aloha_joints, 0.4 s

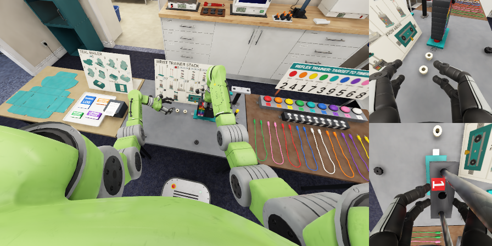R joints -17 29 33 43 131 132 148, 618 -39 154, 2 0 -100, 100 1 2, 43, tips 18 -5 146, 18 54 147, -18 54 146, -18 -5 146. L joints 24 21 23 39 90 -110 26, 609 206 82, 26 -78 -57, -95 -31 0, 63, tips 18 13 146, 18 -66 147, -18 -65 147, -18 13 147. Torso joints 727. Base. Camera 102 14 797, 49 10 -87, 19 -98 0
[0.415, 0.375, 0.401, 0.672, 1.574, -1.920, 0.461, 0.50, 0.018, 0.013, 0.146, 0.018, -0.066, 0.147, -0.018, -0.065, 0.147, -0.018, 0.013, 0.147, -0.291, 0.514, 0.577, 0.751, 2.293, 2.297, 2.580, 0.34, 0.018, -0.005, 0.146, 0.018, 0.054, 0.147, -0.018, 0.054, 0.146, -0.018, -0.005, 0.146, 0.727, 0.000, 0.000, 0.000]

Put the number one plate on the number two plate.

[0.415, 0.379, 0.397, 0.669, 1.573, -1.918, 0.458, 0.50, 0.018, 0.013, 0.147, 0.018, -0.066, 0.147, -0.018, -0.066, 0.147, -0.018, 0.012, 0.146, -0.293, 0.515, 0.572, 0.754, 2.296, 2.290, 2.586, 0.57, 0.018, -0.019, 0.147, 0.018, 0.068, 0.146, -0.018, 0.068, 0.146, -0.018, -0.019, 0.149, 0.727, 0.000, 0.000, 0.000]
